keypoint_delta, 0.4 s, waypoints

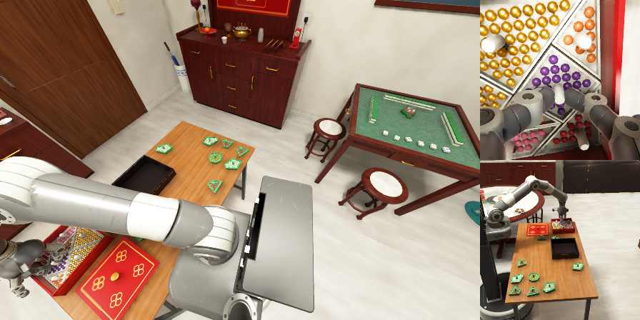R -754 759 53, -5 100 -7, -58 -9 -81, 7, tips 0 -17 175, 30 95 177, 0 13 177, -30 95 177. Base. Head -76 53. Camera 812, 0 80 60, 100 0 0

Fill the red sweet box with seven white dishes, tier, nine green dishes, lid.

R500500500506501508494499492t500495500i500500500m500505500r500500500 B500500500
